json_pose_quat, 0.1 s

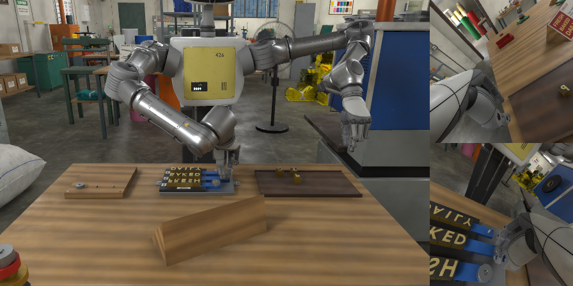R 562 -13 37, -2 1 -100, -89 46 2, 15, tips 16 35 133, 27 64 134, 7 69 135, -11 47 60. L 604 372 132, 0 -1 -100, -100 9 0, 14, tips 15 -29 134, 16 -73 136, 7 -47 80, -11 -43 71. Base. Camera 1478 -184 478, -93 14 -34, 15 99 0
{"right": {"position": [0.562, -0.013, 0.037], "rotation": [0.008, 0.520, -0.854, -0.008], "gripper": 0.015, "thumb": [0.016, 0.035, 0.133], "index": [0.027, 0.064, 0.134], "middle": [0.007, 0.069, 0.135], "ring": [-0.011, 0.047, 0.060]}, "left": {"position": [0.604, 0.372, 0.132], "rotation": [0.001, 0.674, -0.738, 0.003], "gripper": 0.014, "thumb": [0.015, -0.029, 0.134], "index": [0.016, -0.073, 0.136], "middle": [0.007, -0.047, 0.080], "ring": [-0.011, -0.043, 0.071]}, "base": [0.000, 0.000, 0.000]}

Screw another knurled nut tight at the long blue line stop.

{"right": {"position": [0.563, -0.010, 0.038], "rotation": [0.008, 0.478, -0.878, -0.008], "gripper": 0.000, "thumb": [0.020, 0.072, 0.116], "index": [0.023, 0.049, 0.128], "middle": [0.006, 0.046, 0.124]}, "left": {"rotation": [0.000, 0.674, -0.738, 0.003], "index": [0.016, -0.072, 0.136], "ring": [-0.011, -0.043, 0.072]}, "base": [0.000, 0.000, -0.001]}
